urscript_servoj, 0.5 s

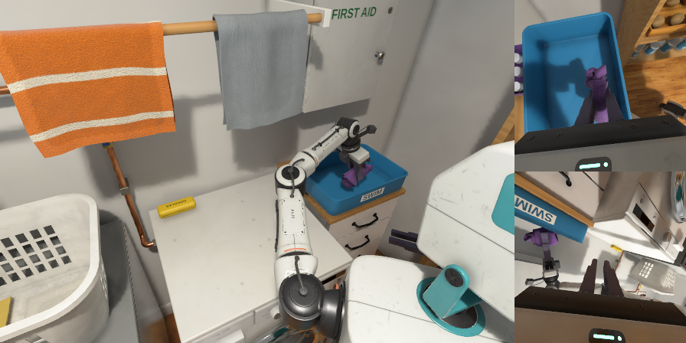R joints 96 64 -110 135 -49 0 -64, 389 3 152, 30 93 -21, -94 25 -24, 16. L joints 101 20 -88 50 102 -78 -17, 678 115 148, 28 -31 -91, -74 -68 1, 22. Torso joints 289. Base. Camera -250 248 808, 76 23 -60, 29 -96 1
servoj([1.6747, 1.1100, -1.9205, 2.3647, -0.8544, -0.0022, -1.1200]) # right
rq_move(222) # right
servoj([1.7666, 0.3449, -1.5322, 0.8656, 1.7746, -1.3583, -0.2965]) # left
rq_move(212) # left
set_torso([0.289])
set_base([0.000, 0.000, 0.0000])

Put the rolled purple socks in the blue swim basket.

servoj([1.6758, 1.1105, -1.9203, 2.3634, -0.2943, 0.0026, -0.5512]) # right
servoj([1.6503, 0.2350, -1.5444, 0.7267, 1.7290, -1.2453, -0.3430]) # left
rq_move(223) # left
set_base([0.000, 0.000, 0.0001])
